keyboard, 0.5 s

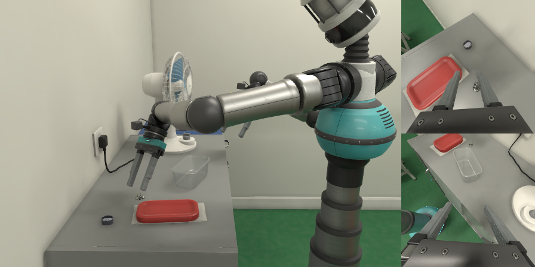R 115 378 1228, -46 77 -43, -68 0 73, 80. L -186 434 900, -31 82 -49, -85 0 53, 40. Camera 498, 0 30 95, 100 1 0

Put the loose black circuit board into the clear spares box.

L> a4 f7 w29 e20
